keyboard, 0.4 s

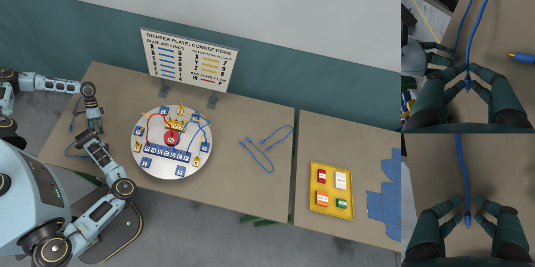R -426 1145 381, 0 100 0, 2 0 100, 23, tips 18 -20 131, 19 20 131, -19 20 131, -19 -19 131. L -460 1098 495, 6 74 -67, -43 62 66, 2, tips 18 8 132, 19 -10 131, -19 -12 130, -19 11 130. Base. Camera 1939, 6 91 41, 100 -7 0

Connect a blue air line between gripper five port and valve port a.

R> x14 thumb 0 5 0 index 0 -5 0 middle 0 -4 0 ring 0 4 0 L> x2
